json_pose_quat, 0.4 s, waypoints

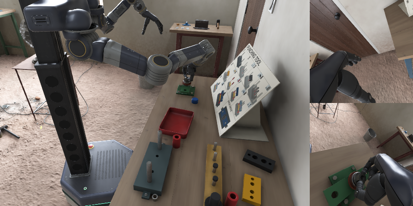R 567 -37 891, 0 -1 -100, -16 99 -1, 9, tips 17 30 107, 18 63 108, 7 45 63, -10 43 56, -22 42 51. L 425 337 1052, 0 0 -100, -100 0 0, 96, tips 15 12 123, 21 -106 124, 4 -106 125, -13 -107 122, -28 -104 102. Base. Camera 227 -1031 1425, 13 82 -55, 99 -15 0
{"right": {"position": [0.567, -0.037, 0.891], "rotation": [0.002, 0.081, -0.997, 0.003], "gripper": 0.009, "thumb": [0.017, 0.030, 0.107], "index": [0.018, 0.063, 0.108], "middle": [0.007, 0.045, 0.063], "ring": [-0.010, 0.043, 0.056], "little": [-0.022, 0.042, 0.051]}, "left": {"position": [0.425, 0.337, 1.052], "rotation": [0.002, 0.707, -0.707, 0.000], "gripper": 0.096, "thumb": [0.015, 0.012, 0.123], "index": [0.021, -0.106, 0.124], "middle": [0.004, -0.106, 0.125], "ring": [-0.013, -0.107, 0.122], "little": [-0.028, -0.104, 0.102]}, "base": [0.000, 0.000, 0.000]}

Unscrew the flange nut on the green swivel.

{"right": {"position": [0.567, -0.036, 0.893], "rotation": [-0.002, 0.269, -0.963, -0.001], "gripper": 0.000, "thumb": [0.019, 0.047, 0.098], "index": [0.022, 0.045, 0.098], "ring": [-0.010, 0.044, 0.055], "little": [-0.021, 0.041, 0.051]}, "left": {"rotation": [0.001, 0.707, -0.707, 0.000]}}
